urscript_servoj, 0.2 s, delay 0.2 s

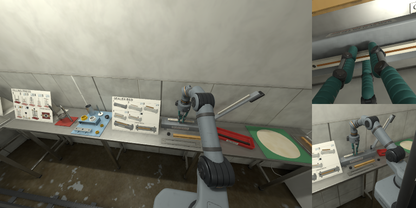R joints 12 -21 50 67 -20 73 -41, 673 43 90, 0 0 -100, -49 87 0, 25. Torso joints 730. Camera 25 180 776, 77 10 -63, 13 -99 0
servoj([0.2103, -0.3722, 0.8809, 1.1757, -0.3556, 1.2807, -0.7130])
rq_move(205)
set_torso([0.730])

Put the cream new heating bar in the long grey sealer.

servoj([0.2147, -0.3776, 0.8953, 1.1885, -0.3437, 1.2466, -0.7007])
rq_move(218)
